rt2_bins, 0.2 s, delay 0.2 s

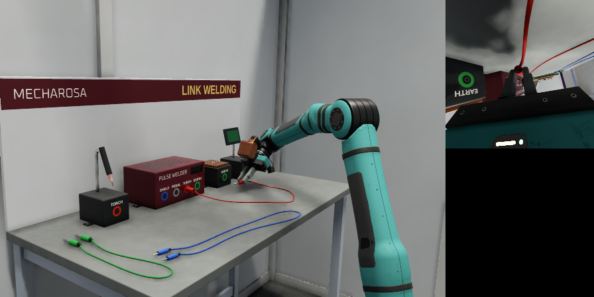R 753 -147 51, 0 78 -63, -100 0 0, 15. Base. Camera -324 1033 452, 70 -69 -17, -70 -71 2

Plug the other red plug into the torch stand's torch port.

0 128 128 128 128 128 128 255 128 128 128
